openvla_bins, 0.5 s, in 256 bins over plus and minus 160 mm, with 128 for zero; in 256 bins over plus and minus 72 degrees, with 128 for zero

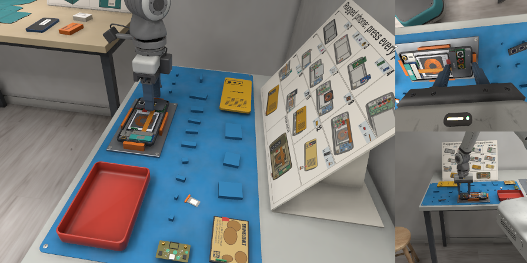R -108 -80 662, -6 78 63, 13 -62 77, 50. Camera 407, 5 -77 -64

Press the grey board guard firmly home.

127 129 128 128 128 128 52
